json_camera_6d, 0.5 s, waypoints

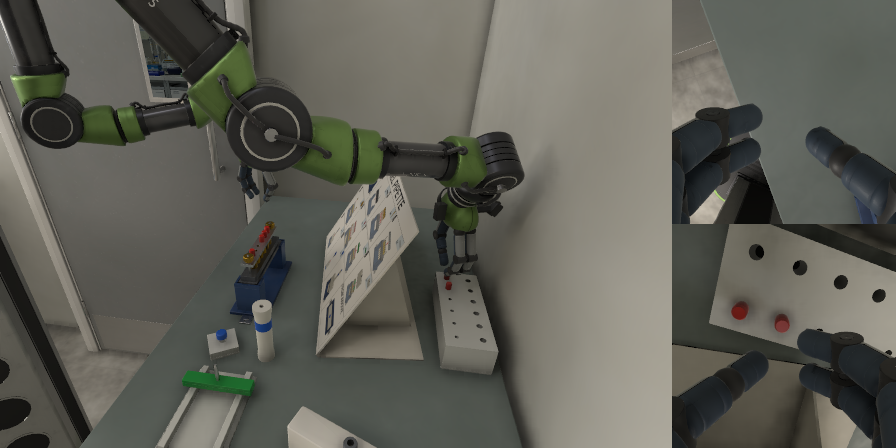R 222 78 741, -1 90 44, 26 43 -86, 17, tips 0 -18 145, 12 17 146, -12 16 146. L -204 -81 1012, -1 79 61, 85 33 -41, 26, tips 0 22 145, 12 -21 147, -12 -21 147. Base. Camera 533, 2 -88 -47
{"right": {"position": [0.222, 0.078, 0.741], "rotation": [0.965, -0.112, 0.238, 0.263, 0.429, -0.864], "gripper": 0.017, "thumb": [0.000, -0.018, 0.145], "index": [0.012, 0.017, 0.146], "middle": [-0.012, 0.016, 0.146]}, "left": {"position": [-0.204, -0.081, 1.012], "rotation": [0.530, -0.516, 0.673, 0.848, 0.331, -0.414], "gripper": 0.026, "thumb": [0.000, 0.022, 0.145], "index": [0.012, -0.021, 0.147], "middle": [-0.012, -0.021, 0.147]}, "base": [0.000, 0.000, 0.000]}

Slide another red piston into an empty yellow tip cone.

{"right": {"position": [0.223, 0.117, 0.761], "rotation": [0.965, -0.111, 0.238, 0.262, 0.430, -0.864], "gripper": 0.017, "thumb": [0.000, -0.018, 0.145], "index": [0.012, 0.016, 0.146], "middle": [-0.012, 0.016, 0.146]}, "left": {"position": [-0.204, -0.081, 1.012], "rotation": [0.530, -0.516, 0.673, 0.848, 0.331, -0.414], "gripper": 0.026, "thumb": [0.000, 0.022, 0.145], "index": [0.012, -0.021, 0.147], "middle": [-0.012, -0.022, 0.147]}, "base": [0.000, 0.000, 0.000]}
